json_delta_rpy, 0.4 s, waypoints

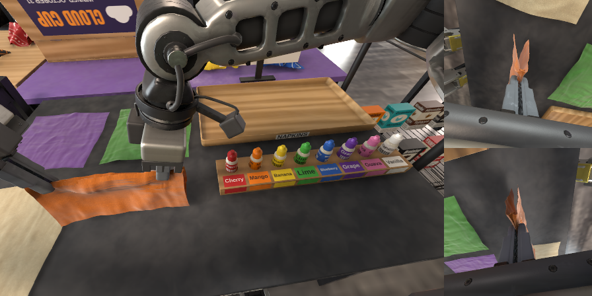R 316 62 166, 0 26 -97, -100 0 0, 3. L 317 248 166, 0 -26 -97, 100 -1 0, 3. Base. Head -8 48. Camera 118 -11 431, 66 -9 -74, -14 -99 0

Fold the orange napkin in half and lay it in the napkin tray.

{"right": {"position": {"x": 13.7, "y": -4.6, "z": 0.2}, "rotation": {"roll": -0.1, "pitch": -1.0, "yaw": 0.1}, "grip": 0.05}, "left": {"position": {"x": 14.0, "y": -3.8, "z": 1.1}, "rotation": {"roll": -0.1, "pitch": -1.0, "yaw": 0.4}, "grip": 0.05}, "head": {"pan": -0.1, "tilt": -0.1}}
